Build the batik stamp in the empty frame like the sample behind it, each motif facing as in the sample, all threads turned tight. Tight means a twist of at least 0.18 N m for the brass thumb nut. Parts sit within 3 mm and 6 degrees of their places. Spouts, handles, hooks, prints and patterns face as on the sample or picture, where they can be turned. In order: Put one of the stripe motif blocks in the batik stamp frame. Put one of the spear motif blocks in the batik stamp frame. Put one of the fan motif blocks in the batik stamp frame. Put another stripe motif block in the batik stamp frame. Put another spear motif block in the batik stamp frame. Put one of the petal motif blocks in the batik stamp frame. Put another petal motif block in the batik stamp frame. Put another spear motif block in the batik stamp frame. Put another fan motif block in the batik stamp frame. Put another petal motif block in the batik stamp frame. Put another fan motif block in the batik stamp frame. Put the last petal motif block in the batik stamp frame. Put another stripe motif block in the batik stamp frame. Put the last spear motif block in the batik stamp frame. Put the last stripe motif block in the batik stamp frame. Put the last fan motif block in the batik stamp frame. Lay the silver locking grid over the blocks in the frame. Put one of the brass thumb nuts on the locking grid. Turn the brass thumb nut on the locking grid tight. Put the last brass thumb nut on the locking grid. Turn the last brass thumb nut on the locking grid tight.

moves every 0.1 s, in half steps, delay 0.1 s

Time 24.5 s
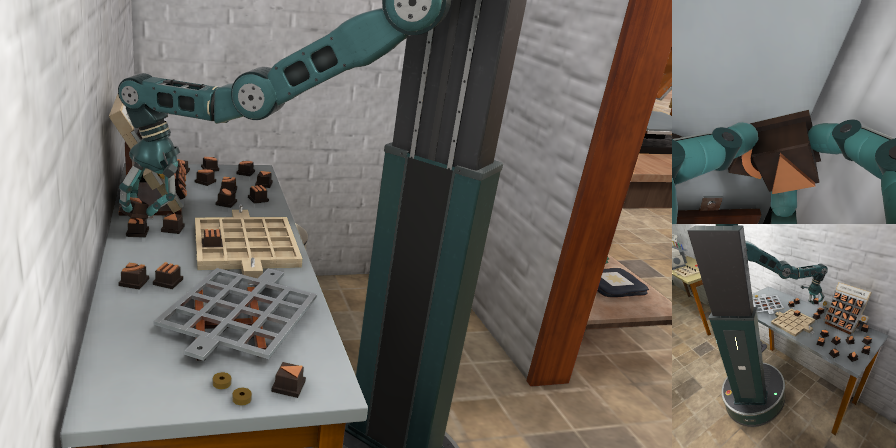C524 R402636559469594487405469504038t500471652i524514652m477513651e466566550

R502498501465604486500
R502498501465604486500
R502500501465604486500
R500500500465604486500
R501500498465604486500
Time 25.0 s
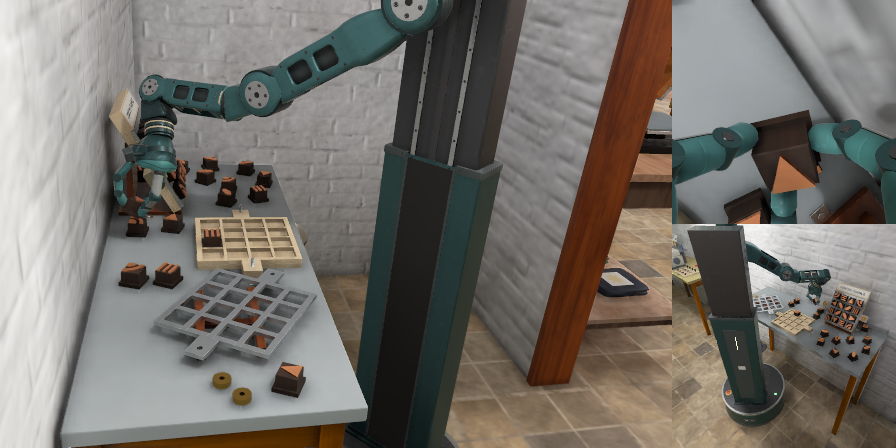C524 R402636560469594487447494585038t500471652i524514652m477513651e471569557

R504498500466598487500i491494496m507497497
R519498506476568489500i491494496m507497497
R531500514486536492500i491494496m507497497
R542500519495518491500i491494496m507498498
R548500520497514488500i491494496m507498498
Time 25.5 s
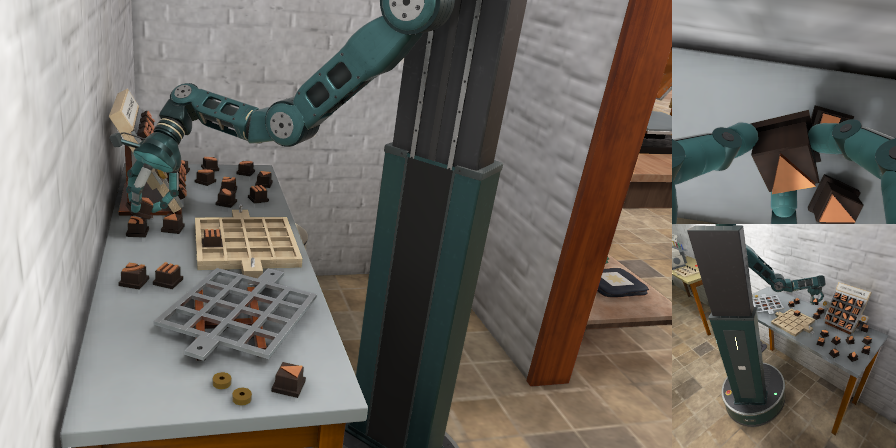C524 R405635561470594486513518597038t500471652i524514652m477513651e484582557

R552500517499516482500i491494496m507498498
R552502512502516477500i491494496m507498497
R554502511503518473500i491494496m507498497
R557502510504518471500i491494496m507498498
R557504510504518471500i491493496m507498498
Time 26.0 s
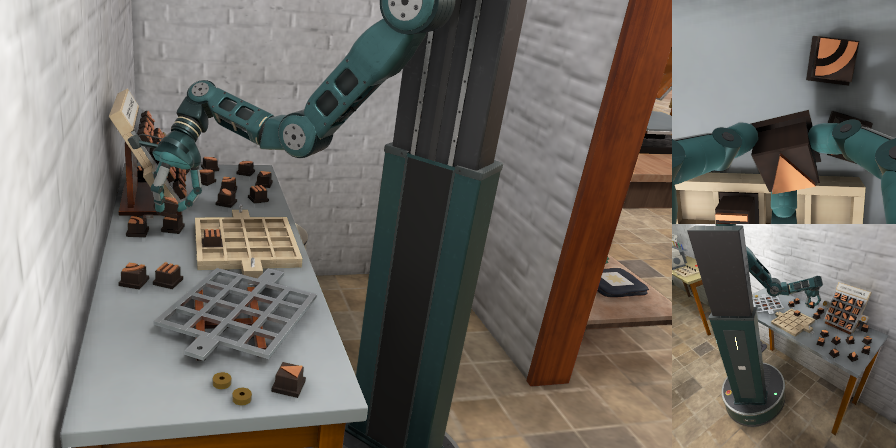C524 R419636565484598489530515594038t500471652i524514652m477513651e491587556

R555506509505516474500i491493496m507498498
R551506508506516476500i491493496m507498498
R546506505505514478500i491493496m507498498
R540510505505512480500i491493496m507498498
R533512504506510483500i491493496m507498498
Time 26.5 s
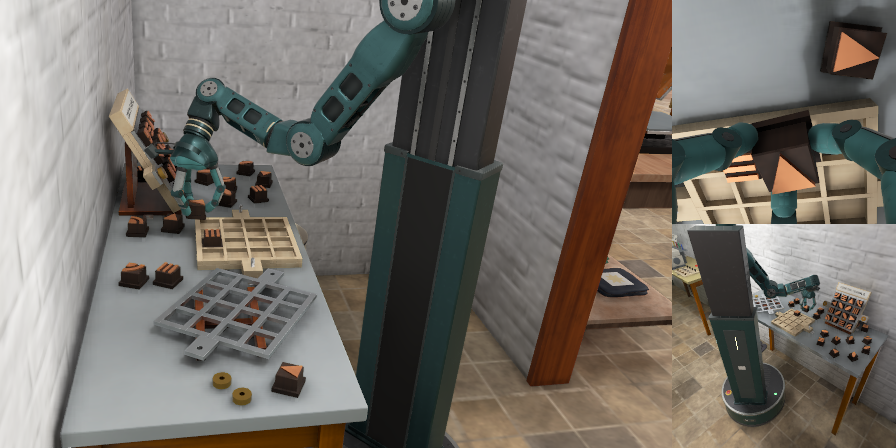C524 R433637567505600495546502589038t500471652i524514652m477513651e495590554

R527516503505508485500i491493496m507498498
R522520501506506487500i491493496m507498498
R513524501i491493496m507498498
R504524500i491493496m507498498
R500518500500500500500i491493496m507498498
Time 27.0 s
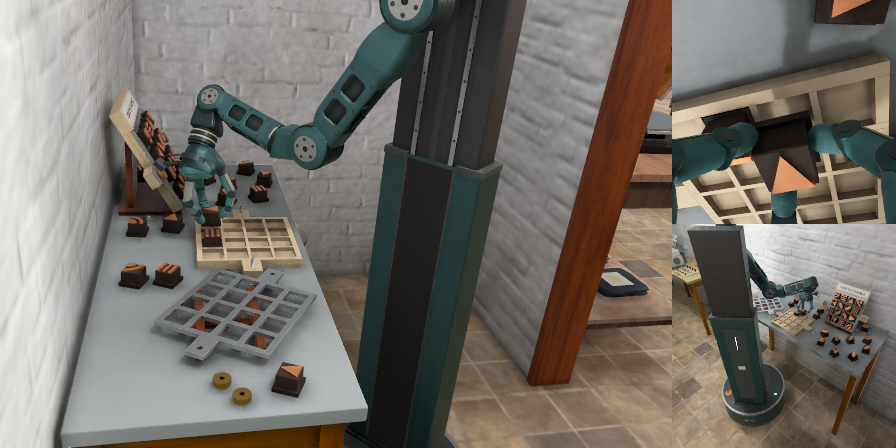C524 R440642568517599498551493585038t500471652i524514652m477513651e496591552

R500510500i491493496m507498498
R500504500i491493496m507498498
Ri491493496m507498498
Ri491493496m507498498
Ri491493496m507498498
R500500500i491493496m507498498
R500508500502500501500i491493496m507498498
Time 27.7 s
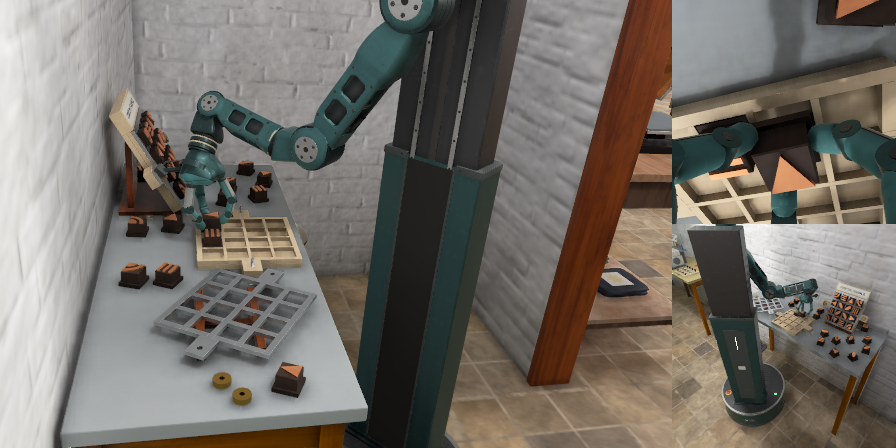C524 R440645568517598498551493585038t500471652i524514652m477513651e496591552

R501516503503500503500i491493496m507498498
R502518501i491493496m507498498
R502516501i491493496m507498498
R500516500i491493496m507498498
R500514500i491493496m507498498
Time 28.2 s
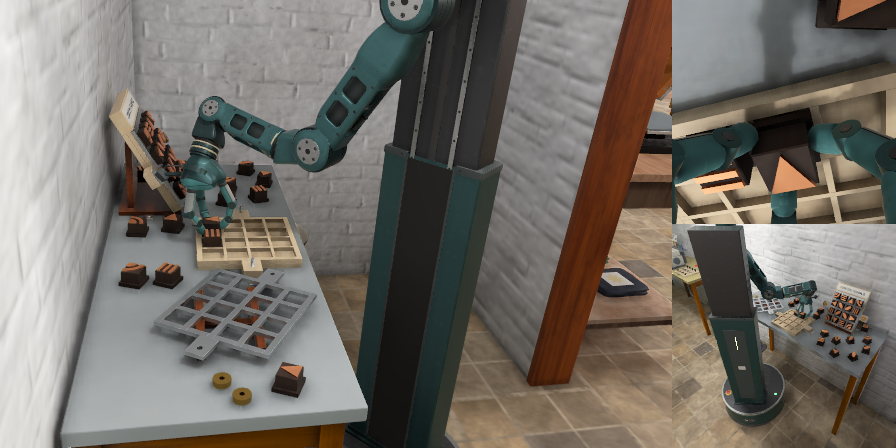C524 R440648569516599499552492585038t500471652i524514652m477513651e498592552

R500508500i491493496m507499498
Ri490493496m507498498
Ri490493496m507498498
Ri490493496m507499498
Rt500506498i493495496m506499498
Rt500502499i498498499m502500499
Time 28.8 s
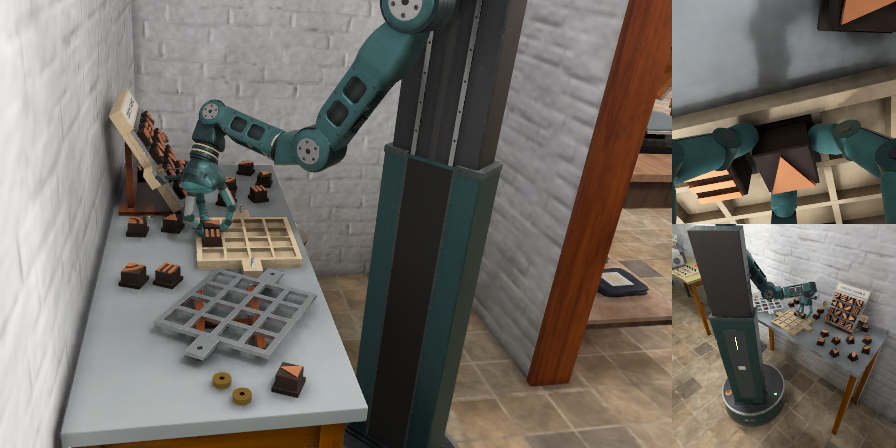C524 R440649569515599499552493585038t500471652i524514652m477513651e498592552

R502502501t500499500i501500500m499500500
R501500503i501501500m499501500
R501496503t500498500i502501500m498501500
R502492501t500497500i503502500m498501500
R500486500t500494500i506504500m494503500
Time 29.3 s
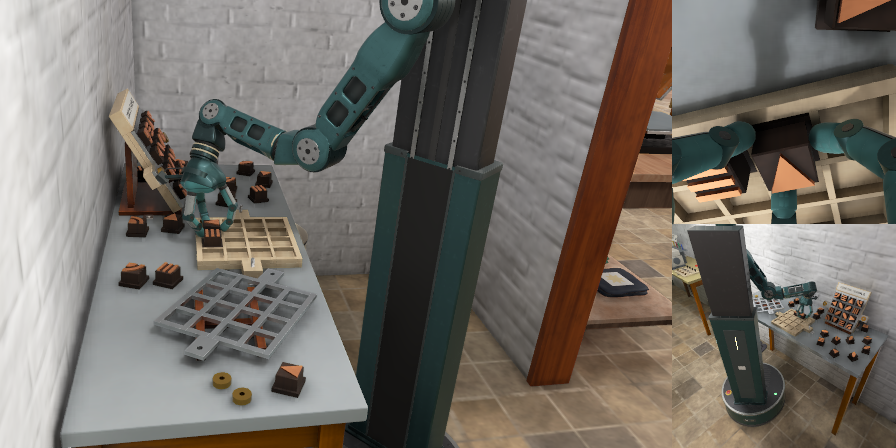C524 R440649569516599499552493585043t500469652i525514652m475514652e498592552

R499476497500502500500t500492501i508505501m492504501
R496466494t500495501
R493466481499504502500m495503501
R484470467499506506500
R477478450499510508500
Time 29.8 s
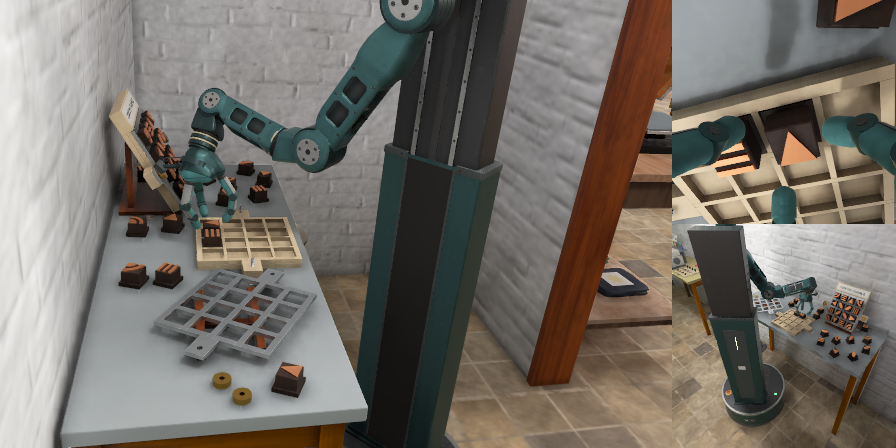C524 R439642567514599499554493584060t500462653i533519653m467519653e497592551

R468486435497512512500
R461494421496514514500
R457498410495516515500
R453500404494518517500t500499500
R454500402494518517500
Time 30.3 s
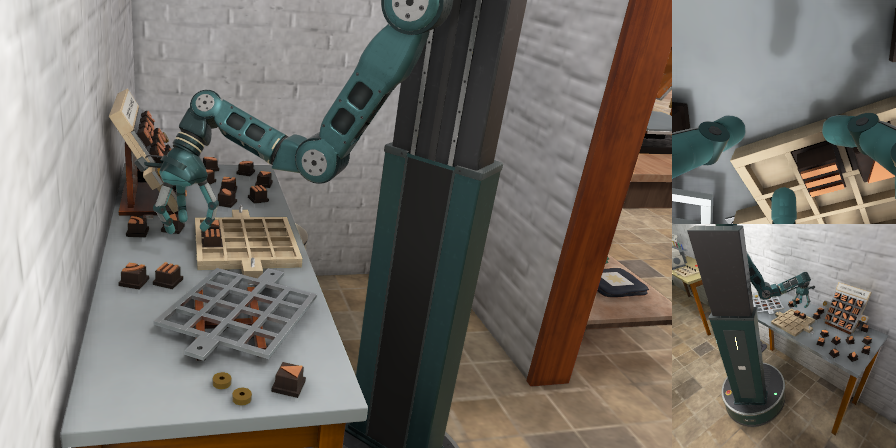C524 R429639548503600495564502577060t500462653i533519653m466519653e500595544

R456500408493518516500
R459500416493516515500
R464502424493514515500
R469502433494512513500
R473506444493510510500
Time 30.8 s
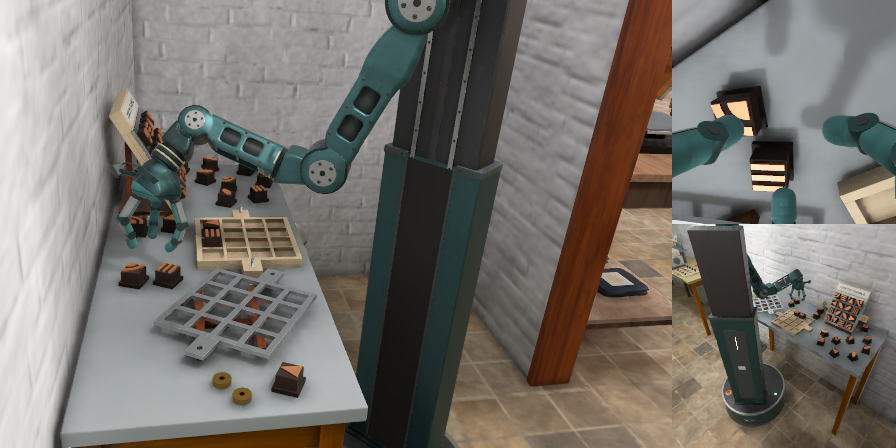C524 R418640525489599491573514567061t500461653i533519653m466519653e502596536

R477510454496508509500
R484516467498506505500
R490520478498504504500
R494518489
R498512495499502502500
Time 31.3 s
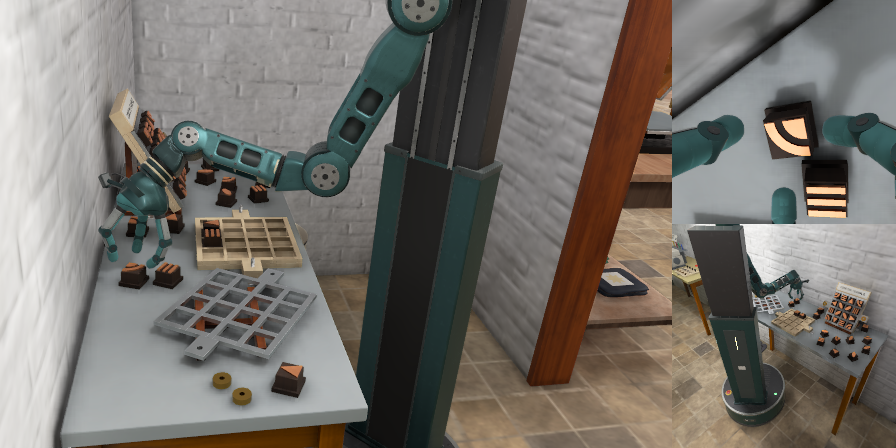C524 R413643516483598489576520562061t500461653i533519653m466519653e502597532

hold
R500502500
hold
hold
R498512499500504500500t500503500i497498500m503498500
R498524499500508500500t500509500i492496500m508496500
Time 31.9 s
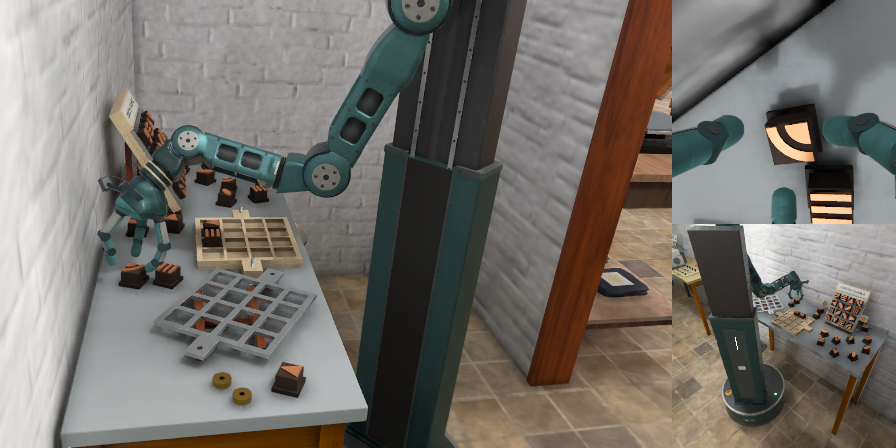C524 R413644516483598489576521561061t500461653i533519653m466519653e502597532

R498532499t500512500i490494500m510494500
R498530499t500504499i495497499m505497499
R500524500t500501500i499499500m502499500
R500516500t500501500i499499500m501499500
R500508500t500507499i493496498m507496498
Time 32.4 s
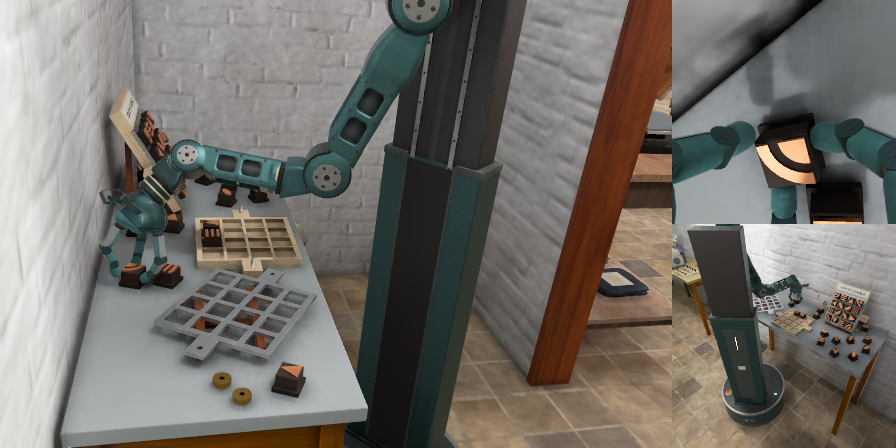C524 R413651515482598489578521559043t500469652i526515652m474515652e502597532

Rt500512497i487492495m513492495
Rt500513495i484491493m516491493
hold
Rt500511496i486492494m514492494
R500496500i488493495m513493495
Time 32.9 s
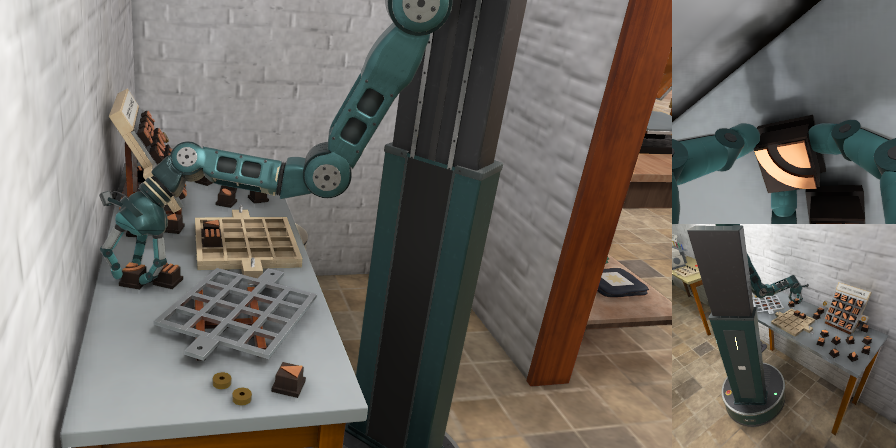C524 R412652515482598489578521559038t500472652i523513652m476514652e502597532

R500488500t500510496m512493495
R500474500i489494495
R501464503t500509497m511494496
R504456511i489494496
R508454521500496500500
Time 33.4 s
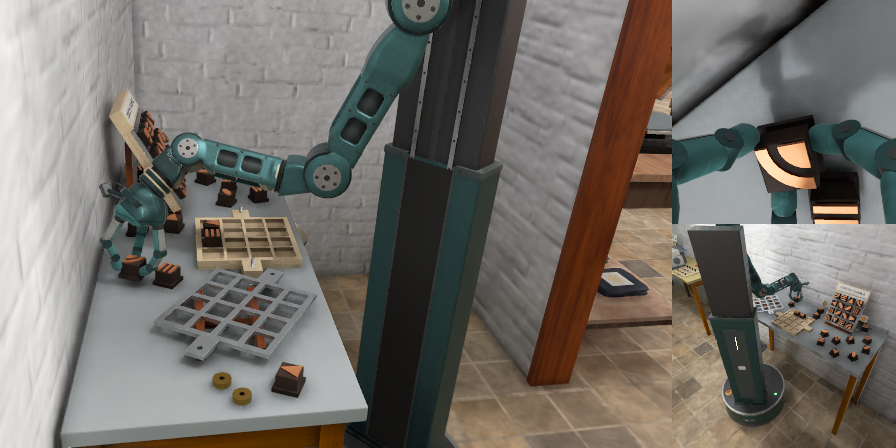C524 R413646516482598489578521559038t500472652i523513652m476514652e503597532

R514456537500494500500i490494496
R520464553500490500500
R527476571500488500500
R531484586501486498500
R535492597501484498500
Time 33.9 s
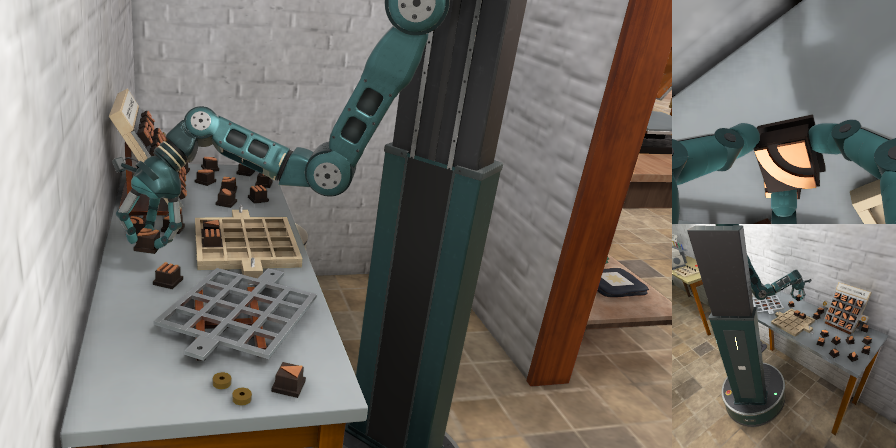C524 R418638529483598488574521564038t500472652i523514652m476514652e504597536

R537496602500482500500
R538500605500482500500
R538500605501482498500
R537498602501484498500
R536500595501484498500
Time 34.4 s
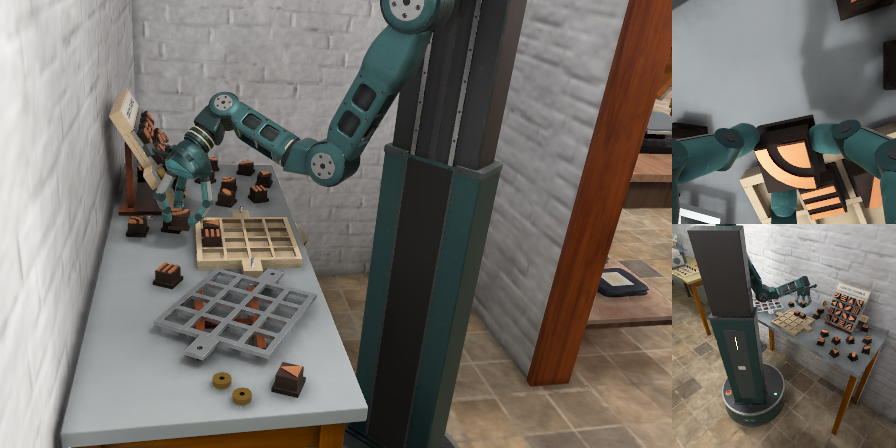C524 R427637555485598485563521575038t500472652i523514652m476514652e505597546

R531500586500486500500
R528500579500486500500
R526504569501488498500
R522510558501490498500
R516520542501494498500
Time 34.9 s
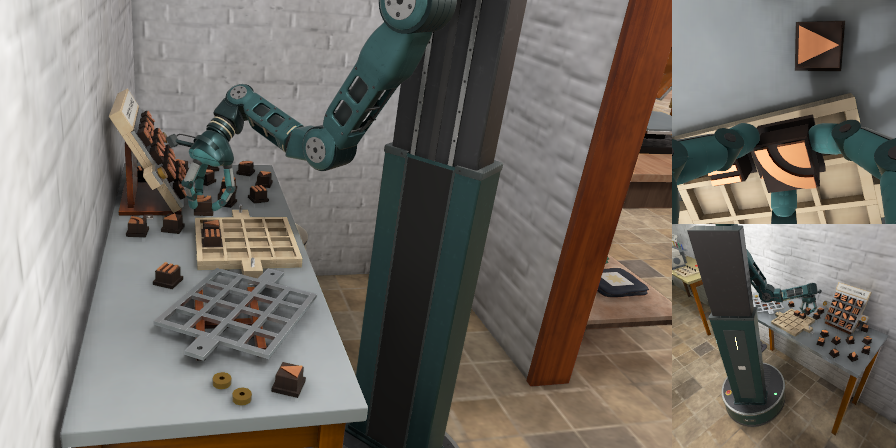C524 R435637576487598483553521582038t500472652i523514652m476514652e503593557

R511526529500496500500
R506530516
R504528506
R500522500
R500514500
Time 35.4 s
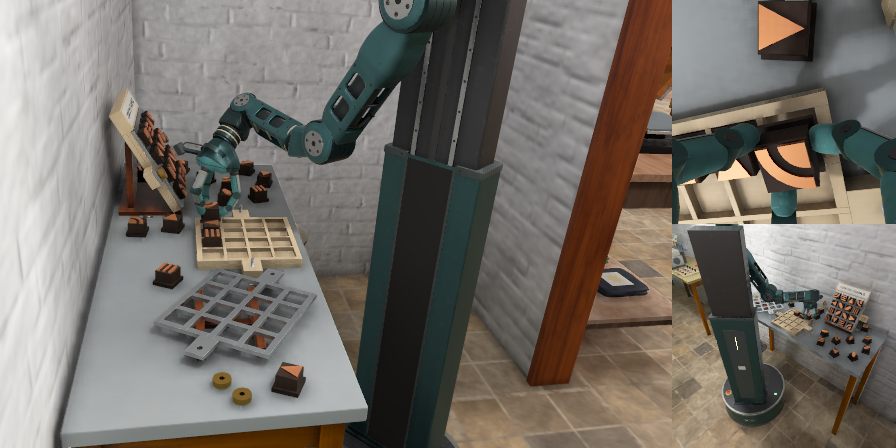C524 R437644581487598483551521583038t500472652i523514652m476514652e502591561

R500506500
hold
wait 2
R498502499
R498506499501500498500
R498510499
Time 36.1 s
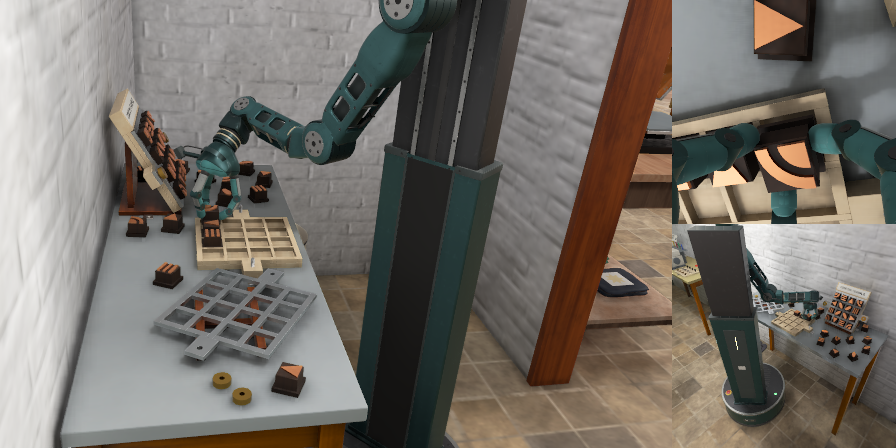C524 R437646581488598483551521583038t500472652i523514652m476514652e502591561

R498512499
R500514500
R501514498
R501510498
hold
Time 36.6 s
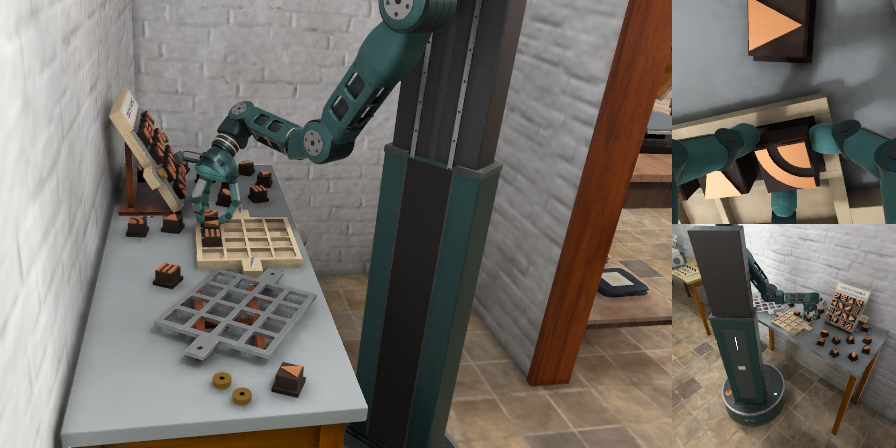C524 R437649581488598483551520583038t500472652i523514652m476514652e501591561

hold
R502502501t500506498i492496497m507495497
R502500501t500502499i497499499m503498499
R501498503t500499500i501500500m499500500
R501494503t500499500i501501500m499501500
R502486501t500499500i501501500m498501500
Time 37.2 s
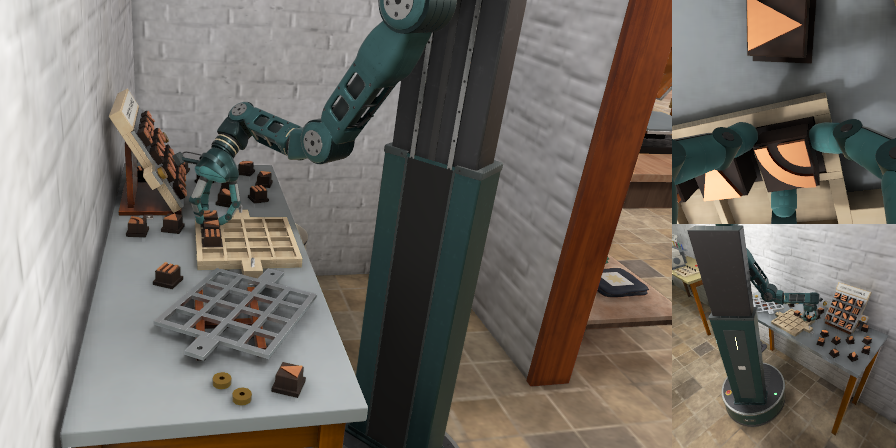C524 R437649581488598483551520583041t500470652i525514652m476514652e501591561

R502478501t500498500i502501500m498501500
R498468504504496502500t500495500i505503500m495503500
R495462506507492503500t500492500i508505500m492505500
R488464512514484504500t500493500
R485474519517478506500
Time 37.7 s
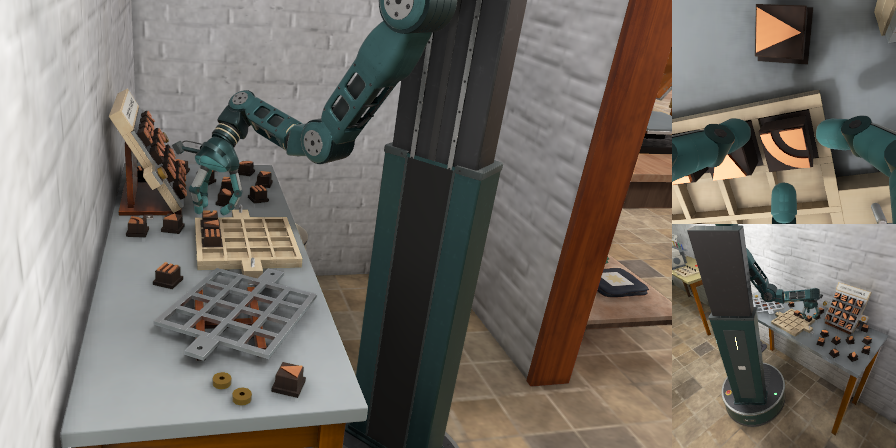C524 R436642582487598486548518586055t500464652i531518652m469518652e501591561

R482482529520472505500
R484488536521470503500
R483494547523468504500
R482498554523468504500
R485500563521468503500
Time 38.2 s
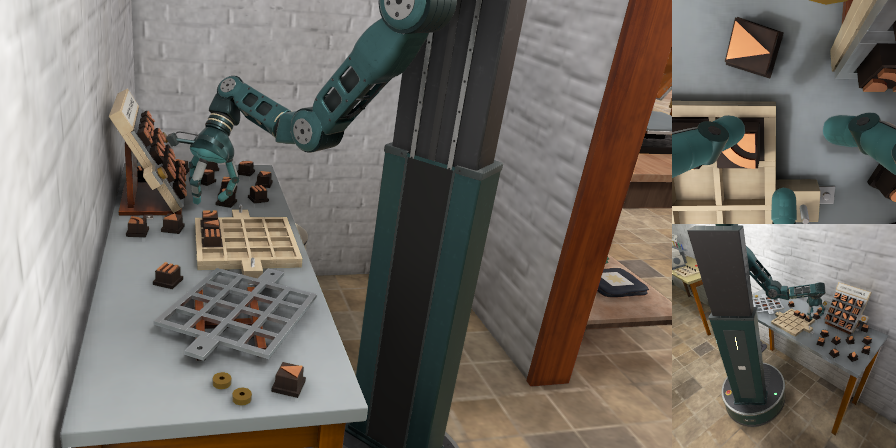C524 R432638592485599501523502597061t500461652i534519652m466519652e496586565

R485500568521468503500
R491500568520470500500
R495498564516474498500
R502496554512480499500
R505496542510478498500
